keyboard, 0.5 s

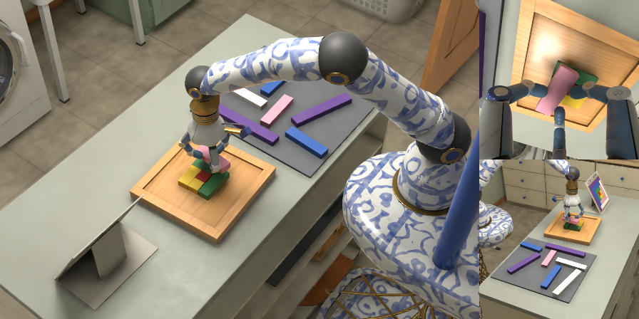R -80 1233 1084, 3 100 3, -68 4 -73, 36, tips 0 -27 133, 21 13 132, -21 13 132. Base. Camera 1315, -1 75 66, 100 1 0

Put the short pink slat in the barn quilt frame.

> a50 f15 s65 q7 x3
